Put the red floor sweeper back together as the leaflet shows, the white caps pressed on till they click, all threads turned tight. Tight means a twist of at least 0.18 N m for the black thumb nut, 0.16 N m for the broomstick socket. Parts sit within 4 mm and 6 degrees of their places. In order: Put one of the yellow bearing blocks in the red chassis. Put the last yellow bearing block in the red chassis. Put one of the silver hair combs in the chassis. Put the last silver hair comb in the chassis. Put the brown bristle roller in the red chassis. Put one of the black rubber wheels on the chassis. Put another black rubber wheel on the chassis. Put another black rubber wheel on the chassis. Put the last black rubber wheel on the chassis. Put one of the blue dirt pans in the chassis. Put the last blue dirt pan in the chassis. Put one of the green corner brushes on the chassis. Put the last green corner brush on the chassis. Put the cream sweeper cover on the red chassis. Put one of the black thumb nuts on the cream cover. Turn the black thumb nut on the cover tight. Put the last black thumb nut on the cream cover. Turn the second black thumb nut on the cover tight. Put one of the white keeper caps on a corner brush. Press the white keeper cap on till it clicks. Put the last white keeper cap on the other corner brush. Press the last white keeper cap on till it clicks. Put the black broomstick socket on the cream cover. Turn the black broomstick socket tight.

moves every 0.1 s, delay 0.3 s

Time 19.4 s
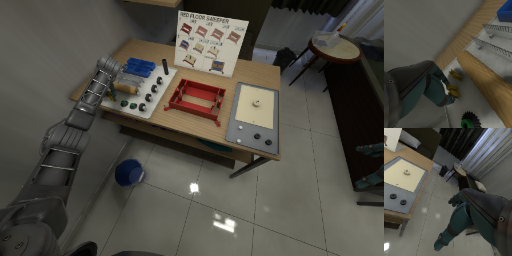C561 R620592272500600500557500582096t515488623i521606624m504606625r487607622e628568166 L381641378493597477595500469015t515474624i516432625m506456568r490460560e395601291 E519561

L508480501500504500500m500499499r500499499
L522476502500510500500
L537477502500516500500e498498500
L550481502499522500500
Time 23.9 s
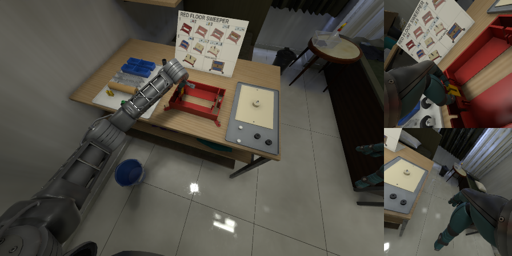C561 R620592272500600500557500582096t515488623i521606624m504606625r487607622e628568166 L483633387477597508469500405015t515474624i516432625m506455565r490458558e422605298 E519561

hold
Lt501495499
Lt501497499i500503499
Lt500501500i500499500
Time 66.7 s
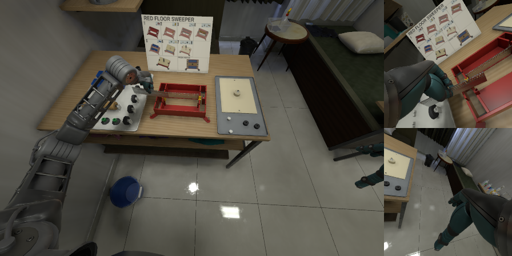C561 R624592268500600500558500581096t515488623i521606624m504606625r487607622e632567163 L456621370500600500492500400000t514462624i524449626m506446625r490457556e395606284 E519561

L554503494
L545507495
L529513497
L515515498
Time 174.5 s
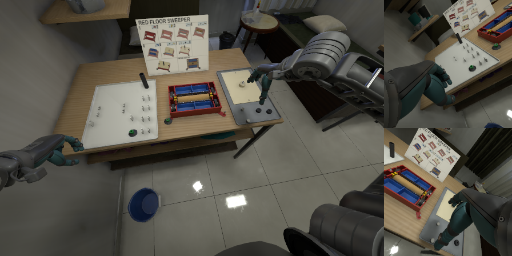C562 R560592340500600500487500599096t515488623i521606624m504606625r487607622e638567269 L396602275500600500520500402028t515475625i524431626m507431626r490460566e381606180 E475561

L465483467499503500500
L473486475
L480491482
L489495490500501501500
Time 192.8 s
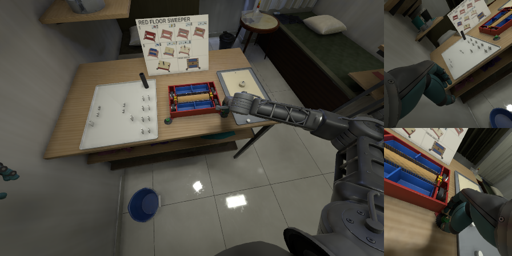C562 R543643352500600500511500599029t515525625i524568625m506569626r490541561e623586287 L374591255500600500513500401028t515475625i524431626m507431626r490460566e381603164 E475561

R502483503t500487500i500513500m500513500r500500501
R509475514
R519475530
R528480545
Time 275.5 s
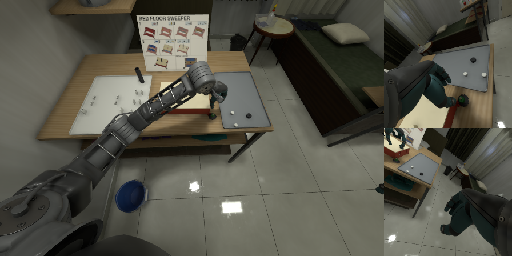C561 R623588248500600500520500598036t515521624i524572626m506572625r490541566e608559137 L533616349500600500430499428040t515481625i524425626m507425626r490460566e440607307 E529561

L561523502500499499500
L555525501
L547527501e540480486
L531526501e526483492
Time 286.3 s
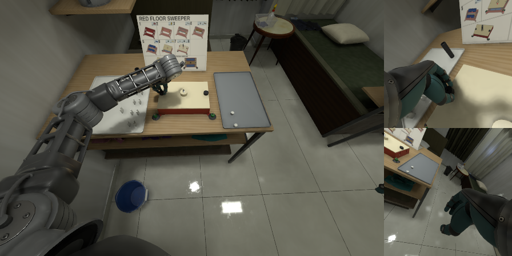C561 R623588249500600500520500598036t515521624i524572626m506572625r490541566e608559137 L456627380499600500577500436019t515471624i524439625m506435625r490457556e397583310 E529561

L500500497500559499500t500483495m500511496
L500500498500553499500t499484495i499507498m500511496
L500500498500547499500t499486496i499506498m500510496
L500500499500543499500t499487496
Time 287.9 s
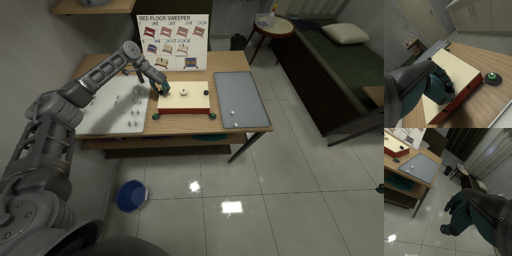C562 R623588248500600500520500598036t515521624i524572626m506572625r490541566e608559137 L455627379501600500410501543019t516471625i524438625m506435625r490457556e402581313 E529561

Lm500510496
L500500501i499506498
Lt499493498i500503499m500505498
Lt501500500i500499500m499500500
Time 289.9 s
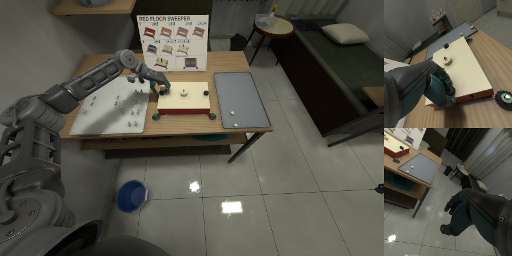C561 R623589248500600500520500598036t515521624i524572626m506572625r490541566e608559137 L455627379499600500409499458034t515478625i524429625m506429625r490460566e378577300 E529561

L501500500500459499500
L500500500500458500500
L501500500500455500500
L501500501500449500500
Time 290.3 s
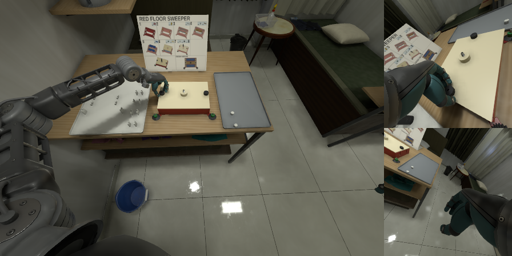C561 R623589248500600500520500598036t515521624i524572626m506572625r490541566e608559137 L455627379500600499448500415034t515478625i524429625m506429625r490460566e375575297 E529561

L501500502500443500500
L500500502500440500500e541514525
L500500501500439501500t500494500i500505500m500505500
L499500501500439501500
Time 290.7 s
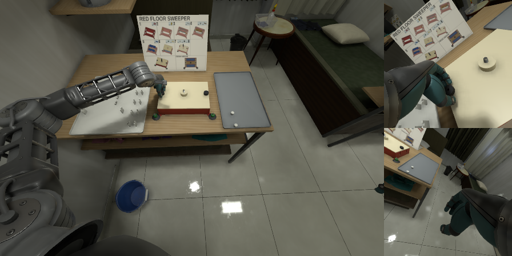C561 R623589248500600500520500598036t515521624i524572626m506572625r490541566e608559137 L455627379501600500526500404034t515478625i524429625m506429625r490460566e382580303 E529561

L500500500499447501500t500494500i500505500m500505500
L500500500499468501500t500499500i500505500m500505500
L500500500499495501500t500494498i499502499m500502499
L499501500500527500500t502481494i498507497m500508496r500500498e476492493
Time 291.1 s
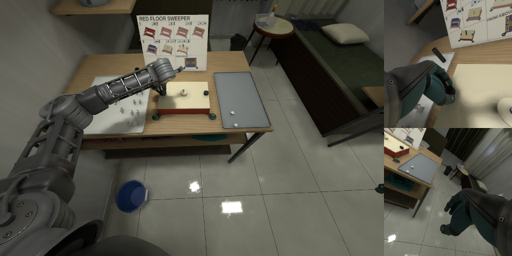C561 R623588248500600500520500598036t515521624i524572626m506572625r490541566e608559137 L455627379501600500586500450024t515473625i524434625m506433626r490460566e401585312 E529561

L500501499500549500500t503470488i498512496m500513494r500500497
L499500498500558500500t503473490r500500497
L500499499500560500500t502469487i498514495m499515494r500500497
L500499499500561500500i498515495r500500497
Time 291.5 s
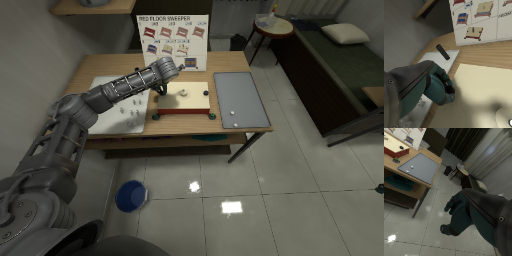C561 R623588248500600500520500598036t515521624i524572626m506572625r490541566e608559137 L455628379500600500567500426020t516470624i523436625m506435625r490460564e395583310 E529561

L500499499500559500500t501471488i498514495m499514494r500500497
L500499499500552499500t501472488r500500497
L500499500500546499500t501474490i498513496m500513495r500499497
L500499500500543499500t501475490i498512496
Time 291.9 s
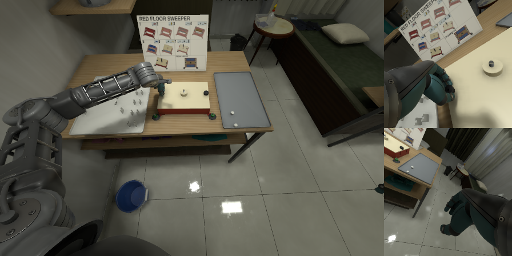C561 R623589248500600500520500598036t515521624i524572626m506572625r490541566e608559137 L455628379499600500480499402019t516469624i524436625m505435625r490460560e378578300 E529561

L500499501500542499500t501476491m501512495r500499498e498496499
L499499501500541499500t500477491i498511496r500499498
L499499501501542500500t500477492i498510497
L500500502500543500500t500478492r500499499
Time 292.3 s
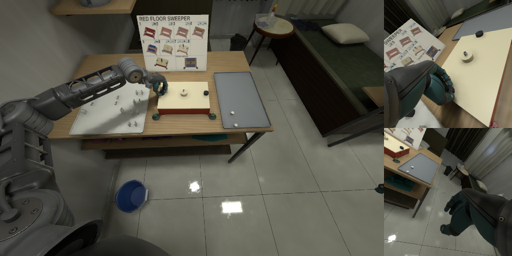C561 R623589248500600500520500598036t515521624i524572626m506572625r490541566e608559137 L455628379500600500427499431019t516469624i524436625m506435625r490459557e375576298 E529561

L500500502500545500500t499478492m500511496
L500500502500549500500i499510497
L500500502500555501500
L500500502500559501500
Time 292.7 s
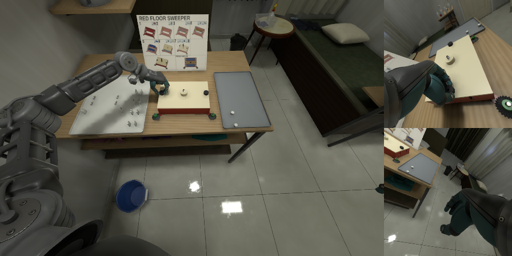C562 R623588248500600500520500598036t515521624i524572626m506572625r490541566e608559137 L455627379500600500401500487019t516470624i523436625m506435625r490457556e381579302 E529561

L501500502500559501500e568494528
L501500501500542500500
L501499501500519501500
L501500500
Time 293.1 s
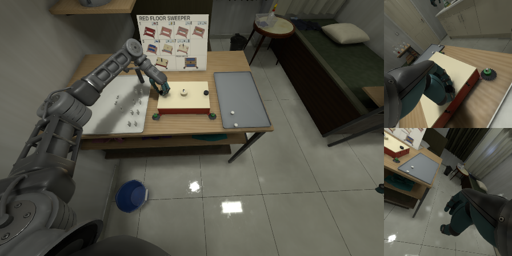C562 R623588248500600500520500598036t515521624i524572626m506572625r490541566e608559137 L455627379501600500421501562019t516470624i524436625m507435625r490457556e403581314 E529561

hold
Lt499481493i498509497m499510496
Lt499492498i499504499m500504499
Lt500501500i500499500m500499500
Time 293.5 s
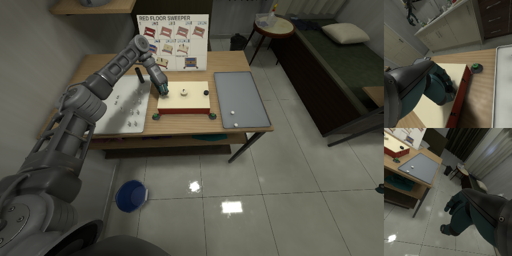C562 R623588248500600500520500598036t515521624i524572626m506572625r490541566e608559137 L455627379501600500427501568020t516470624i524436625m506434625r490457556e410579316 E529561

Lt500503500i500497500m500497500
Lt500504500i500495500m500495500
hold
Li500498500m500498500
Lt499502500i500499500r500501504
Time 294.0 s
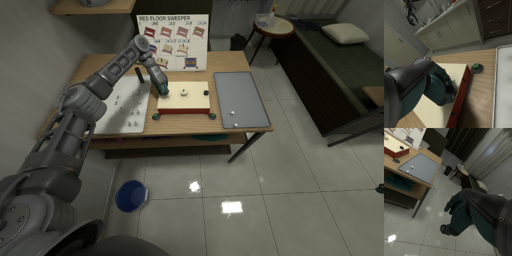C561 R623588248500600500520500598036t515521624i524572626m506572625r490541566e608559137 L455627379500600500426500568026t517473624i524433625m506431625r490457556e410579316 E529561

L499500500500499500500t499502500r500501505
L500500500500481500500r500501506
L500501500500458500500i499499500r500501506
L498500498500444500500r500501505e435502473
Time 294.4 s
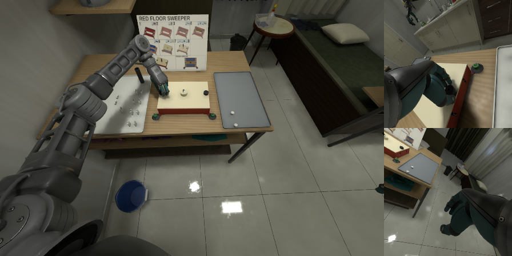C561 R623588248500600500520500598036t515521624i524572626m506572625r490541566e608559137 L455627379500600500426500567031t516476624i524430625m506429625r490458559e410579316 E529561

L499499498500441499500
L501499499500445499500
L502499499500451498500
L501499499500455498500
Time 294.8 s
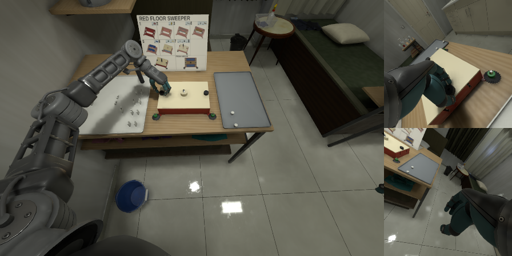C561 R623588248500600500520500598036t515521624i524572626m506572625r490541566e608558137 L455627379499600500400499506032t516477624i523429625m506429625r490460565e388580306 E529561

L500500499500457499500
L501500499500458499500
L502499499500459499500
L501500500500458500500
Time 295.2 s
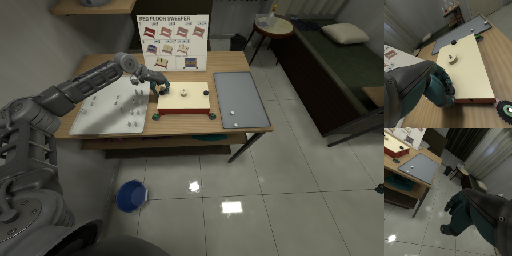C561 R623589248500600500520500598036t515521624i524572626m506572625r490541566e608559137 L455628379499600500418499443032t516477624i523429625m506429625r490460566e376577299 E529561

L500500501500457500500
L500500501500454500500
L500500501500448500500
L500500501500442500500
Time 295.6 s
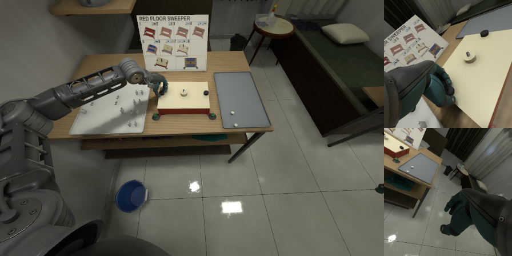C561 R623588248500600500520500598036t515521624i524572626m506572625r490541566e608559137 L455628379500600499464499407032t516477624i523429625m506429625r490460566e376577298 E529561

L501499502500440500500e542514525
L500500502500440501500t499496500i500509500m500505500
L500500502500440501500
L500501500500450501500t500496500i500504500m500505500
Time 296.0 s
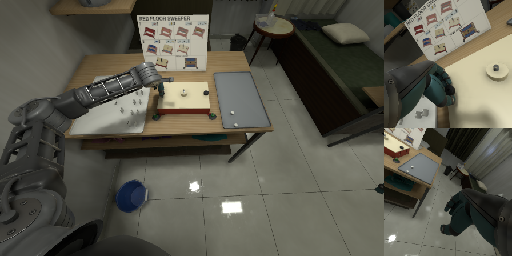C561 R623588248500600500520500598036t515521624i524572626m506572625r490541566e608559137 L455628379501600500541499409032t516477624i523429625m506429625r490460566e387582306 E529561

L500500499499472501500t500501500i500502500m500505500
L499500499499502501500t501490498i499505499m500505498r500500499
L500501499499532500500t502478493i499511496m499511495r500500497e471491491
L500501498500552500500t503472490i498514495m499513494
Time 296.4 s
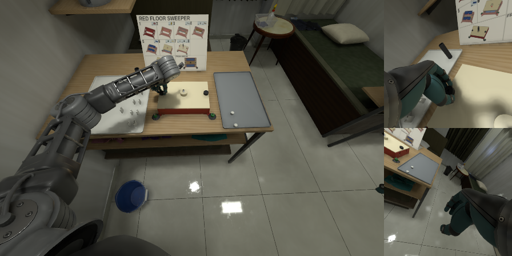C561 R623588248500600500520500598036t515521624i524572626m506572625r490541566e608559137 L455627379500600501588500453024t515474624i524436625m506434626r490460566e404586312 E529561

L500500498500559500500t503472489m500513494r500500497
L500500498500560500500t502470488i498515495m500514494r500500497
L500500498500560500500t502472489
L500500499500558499500t501474490i497514495m499513495r500500497
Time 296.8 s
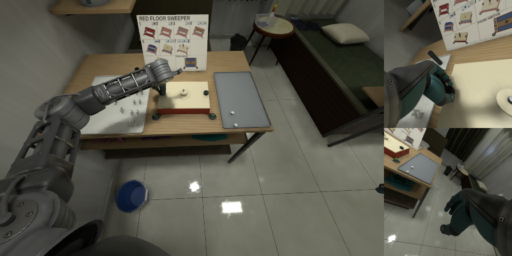C561 R623588248500600500520500598036t515521624i524572626m506572625r490541566e608559137 L455627379500600500546500411019t516471624i524438625m506436625r490460562e389582307 E529561

L500500499500552499500t501477491i497513495m500512495
L500500499500547499500t500480493i498511496m500510496r500499497
L500500500500544499500t500481494e494493496
L500500500500542499500t501482494m500510496
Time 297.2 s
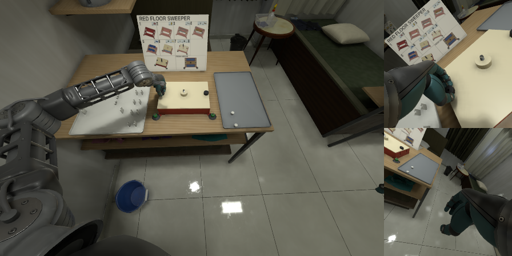C561 R623588248500600500520500598036t515521624i524572626m506572625r490541566e608559137 L455627379499600500460500408019t516470623i524437625m506435625r490459559e376577298 E529561

L500500501500541500500i498510497r500499499
L500500501500542500500m500509496
L500500501500544500500r499499499
L499500501500547500500t501480493
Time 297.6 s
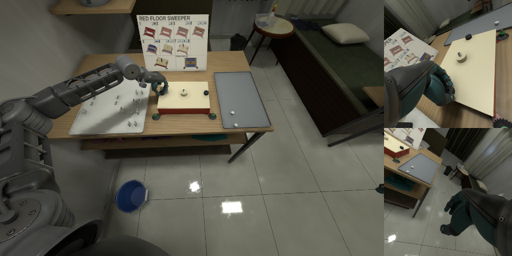C561 R623588248500600500520500598036t515521624i524572626m506572625r490541566e608559137 L455627379500600500420500441019t515471624i524438625m506435625r490458557e376576298 E529561

L499500501500553500500i498511496
L500501502500558500500t500479493m499510496
L500501502501560501500t500478493i498512496
L500500501501553501500t500486496i499508498m500507498
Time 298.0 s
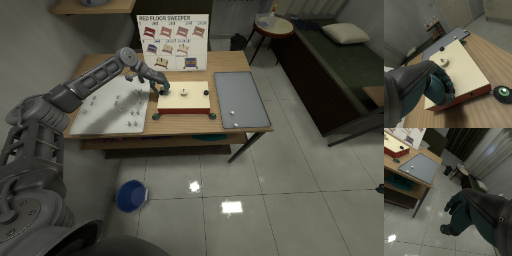C561 R623588248500600500520500598036t515521624i524572626m506572625r490541566e608559137 L455627379500600500401500514019t516471623i524437625m506435625r489457556e387581306 E529561

L501500501500532501500t500497499i500502499m501501499
L501500501499512501500t500502500i500499500m501498500
Lt499503500i499497500m500496500
Lt498504500i499496500m500495500
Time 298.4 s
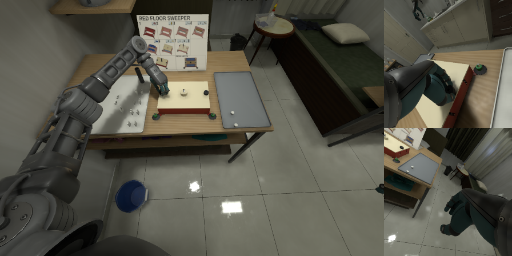C561 R623588248500600500520500598036t515521624i524572626m506572625r490541566e608559137 L455627379501600500425501566020t517471624i524437625m506435625r489457556e409581315 E529561

Lt499503500m500497500
Li500496500r500501502
Lt499501500m500499500r500501505
L499501500500493500500r501501505e489498497
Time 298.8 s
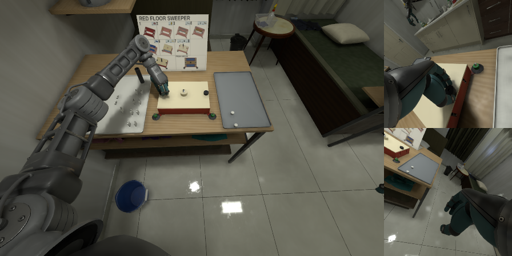C561 R623588248500600500520500598036t515521624i524572626m506572625r490541566e608559137 L455627379501600500427501568029t516475624i524433625m506430625r489457556e410580316 E529561

L499501500501472500500i500499500r501501506
L499500500500452501500r500501505
L499499498500442500500r500501504
L501499498500441499500t500501500
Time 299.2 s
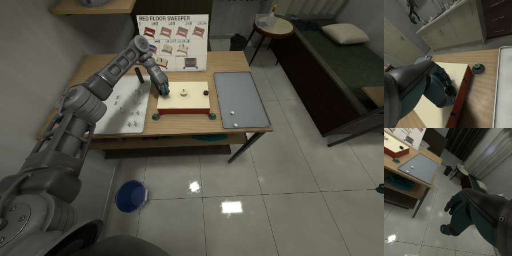C561 R623588249500600500520500598036t515521624i524572626m506572625r490541566e608558137 L455628379500600500417500556031t515476624i524430625m506430625r490459562e404581314 E529561

L501499499501446498500e453488473
L501499499501451498500
L501499499500455499500
L502500499500458499500
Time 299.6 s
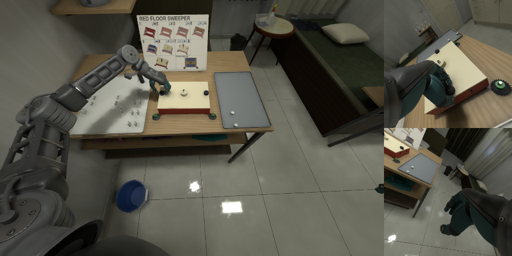C561 R623588248500600500520500598036t515521624i524572626m506572625r490541566e608559137 L455628379499600500402499479032t515477624i524430625m506429625r490460565e382580303 E529561

L502499500500459499500
L501499500500458499500
L500500500500458499500
L501500500500457500500
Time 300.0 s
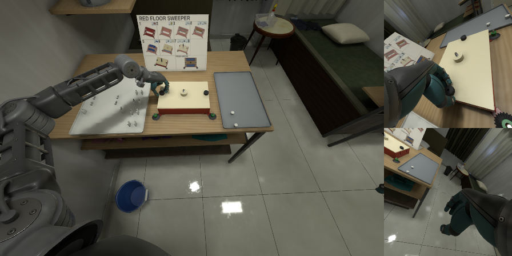C561 R623588248500600500520500598036t515521624i524572626m506572625r490541566e608559137 L455627379500600500438499421032t515477624i524430625m506429625r490460566e375576298 E529561

L501500501500451500500
L501499502500444500500
L500500502500440500500
L500500502500440500500t500497500i500504500m500504500
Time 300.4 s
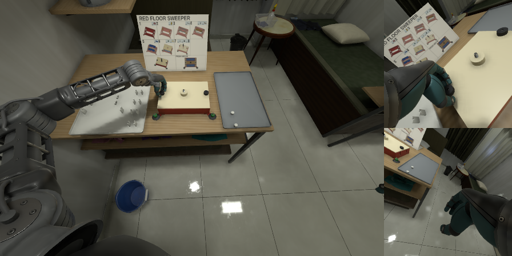C561 R623588248500600500520500598036t515521624i524572626m506572625r490541566e608559137 L455628379500600500499500400032t515477624i524430625m506429625r490460566e378578300 E529561

L500500501500440501500t500491500e551512524
L499500501500442501500i500504500m500504500
L500500500499461501500t500498500i500504500m500504500
L500501500499486501500t501503500i500504500m500504500
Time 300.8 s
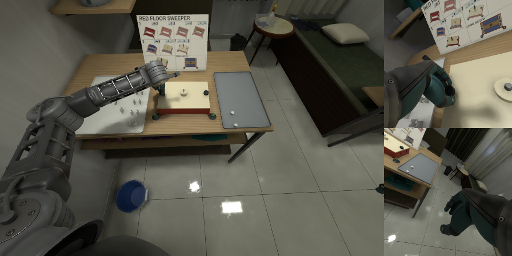C561 R623588248500600500520500598036t515521624i524572626m506572625r490541566e608559137 L455627379501600500567500426026t515474624i524432625m506432625r490460566e395584309 E529561

L499501500499518501500t502496499i500501499m500502499
L500501499500543500500t503481495i499506498m499507497r500500498
L500501498500556500500t503469489i498512496m499513494r500500497
L500500498500560500500t503467486i498515495m499515493r500500497
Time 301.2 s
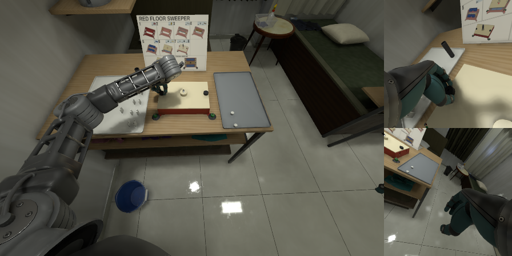C561 R623588248500600500520500598036t515521624i524572626m506572625r490541566e608559137 L455627380500600500583500444023t515474624i524436625m506435625r490460566e402586312 E529561

L500500499499561500500i498516494m500516493r500500497e455481476
L500500499500560500500t502469487r500500497
L500499500500554499500t501470488i497515495
L500499500500547499500t501472488i497514495m499515494r500499497
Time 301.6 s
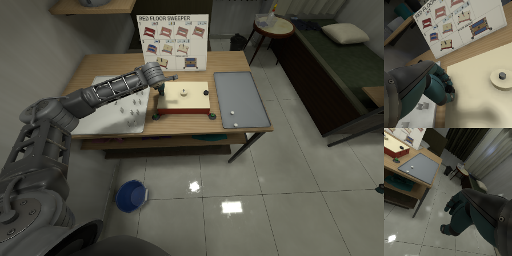C561 R623588248500600500520500598036t515521624i524572626m506572625r490541566e608559137 L455628379499600500515500401018t516469623i524437625m505435624r490460562e383580303 E529561

L500500500500543499500t501474490i497513496m499514495
L500500500500542499500t501476491i498512496m500513495r500499497
L500500501500541499500t501477491i498511496m501512495r500499498e503499503
L500500501500541500500t501479493i499511497m500511496
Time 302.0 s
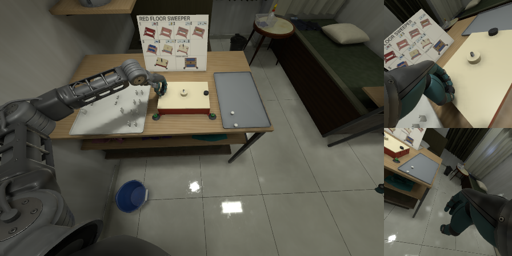C561 R623588248500600500520500598036t515521624i524572626m506572625r490541566e608559137 L455628379499600500441500419019t515470624i523437625m505435625r490459558e375577297 E529561

L500500501500543500500i499510497r500499499
L500500501500544500500r500499499
L500500501500548500500t500478493m500510496
L500501501500554501500t500479493i498509497
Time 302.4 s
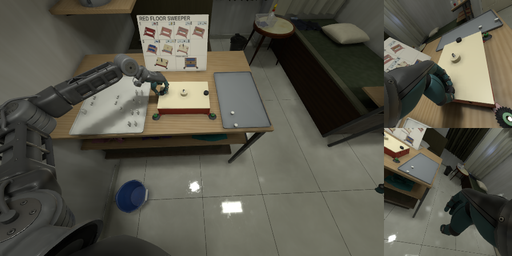C562 R623588248500600500520500598036t515521624i524572626m506572625r490541566e608559137 L455628379500600500409500459019t515470624i524437625m506435625r490458556e378578300 E529561

L500501502500559501500e559504531
L500501502500560501500
L501501501500548500500e557490522
L501500500500525501500t498478492i498511496
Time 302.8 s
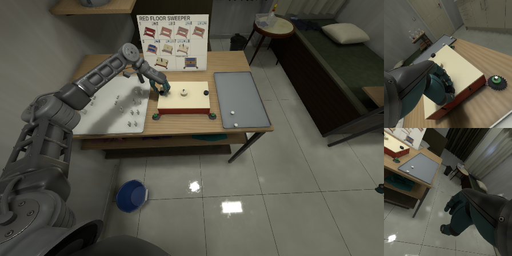C562 R623588248500600500520500598036t515521624i524572626m506572625r490541566e608559137 L455628379500600500409500541019t516470624i524437625m506435625r490457556e395581310 E529561

L501500500500508501500
hold
Lt499476492m500511496
hold
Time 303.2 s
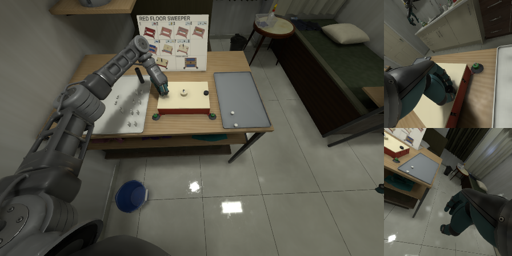C561 R623588248500600500520500598036t515521624i524572626m506572625r490541566e608559137 L455628379501600500427501568019t515470624i524437625m506435625r490457556e409579316 E529561

L501500500500500500500t499476491i498512496
hold
Lm500512495
hold
Lt499485495i498507498m500507497
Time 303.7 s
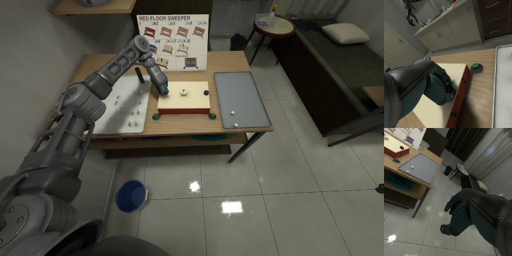C561 R623588248500600500520500598036t515521624i524572626m506572625r490541566e608559137 L455627379502600500427501568019t515470624i524437625m506435625r490457556e409579316 E529561

Lt500497500i500501500m500501500
Lt500502500i500498500m500498500
Lt500503500i500496500m500496500
Lt499505500i500494500m500495500r500501502
L500500500t500505500i500494500r500501505
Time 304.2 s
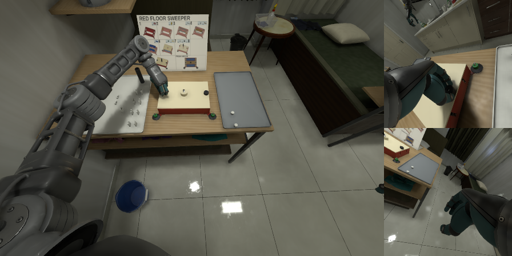C561 R623588248500600500520500598036t515521624i524572626m506572625r490541566e608559137 L455627379502600500427501568021t515471624i525436625m506434625r490457556e409579316 E529561

Li499497500r500501505
Lr500501506
L500500500500491501500r500501505
L500501500500469501500i500500501r500501504
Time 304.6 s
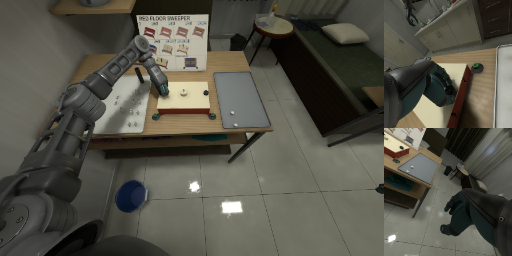C561 R623588248500600500520500598036t515521624i524572626m506572625r490541566e608559137 L455627379501600500427501568033t515477624i524429625m506429625r490458560e409579316 E529561

L499501499500450501500
L498500498500441500500r500500501e436498471
L500499499500442499500r500500501
L502499499500448498500
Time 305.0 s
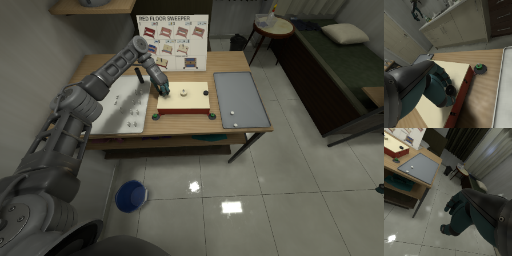C561 R623588248500600500520500598036t515521624i524572626m506572625r490541566e608559137 L455628379499600500407499536034t515478624i524429626m506429625r490460565e397581311 E529561

L502500499500453498500
L501500499500457499500
L501500499500459499500
L501500499500460499500
